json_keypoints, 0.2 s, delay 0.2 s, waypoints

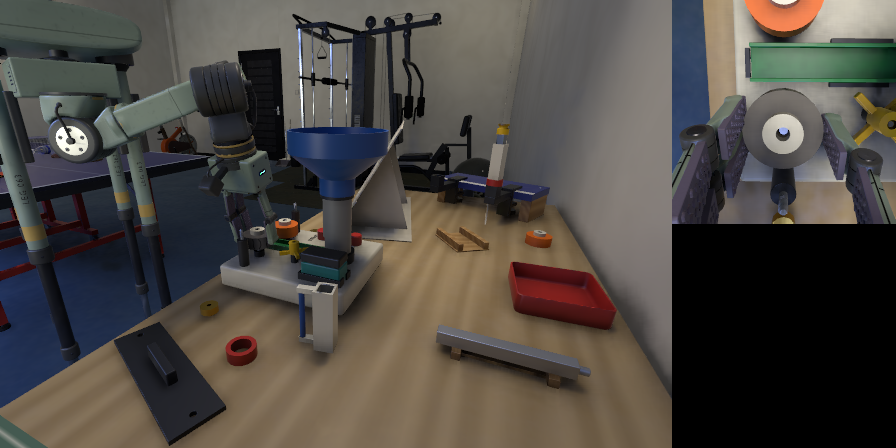R 766 127 94, -8 22 -97, 94 33 0, 52. Base. Camera 1266 -189 313, -65 68 -34, 72 69 0
{"arm": {"points": [775.0, 100.5, 211.0, 732.2, 114.6, 94.1, 799.7, 138.5, 94.2]}, "base": [0.0, 0.0, 0.000]}

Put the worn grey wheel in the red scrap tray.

{"arm": {"points": [771.9, 103.9, 246.9, 733.7, 119.7, 130.1, 792.1, 140.3, 130.2]}}
